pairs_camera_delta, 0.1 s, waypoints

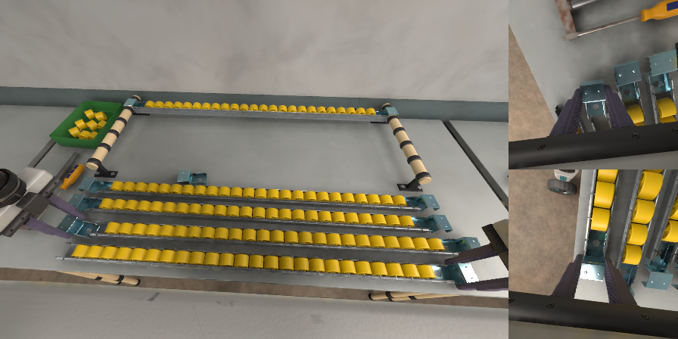R 465 236 450, 0 58 81, 6 -81 58, 40. L -472 143 513, -1 58 81, 20 -79 57, 40. Base. Head 3 54. Camera 524, 0 -58 -81

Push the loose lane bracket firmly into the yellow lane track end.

R: position x=+1 y=-1 z=+0 grip=-10 | L: position x=+4 y=-6 z=+9 rotation rx=-0.2 ry=+0.3 rz=-0.1 grip=-10 | base forward=+0 left=+0 turn_left=+0.0 | head pan=+1.0 tilt=-0.2
